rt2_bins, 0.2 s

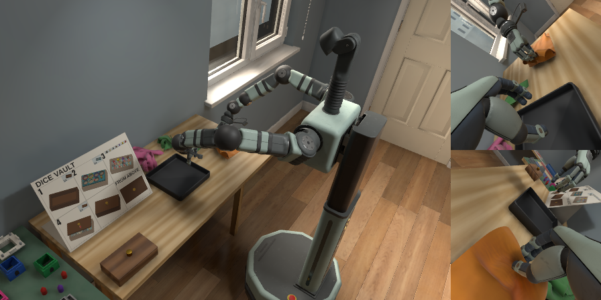R 538 34 66, -1 9 -100, 9 99 9, 1, tips 14 32 103, 18 46 105, 4 46 105, -10 40 102. L 517 287 143, 3 -8 -100, -35 93 -8, 44, tips 13 -11 104, 20 -68 105, 5 -68 105, -9 -34 55. Base. Camera -263 1276 1194, 41 -67 -62, -82 -57 8

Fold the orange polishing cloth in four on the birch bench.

0 128 118 135 132 126 128 255 128 128 128 128 128 128 128 128 128 128 128 128 128 128 128 128 128 128 115 128 128 128 128 128 128 128 128 128 128 128 128 128 128 128
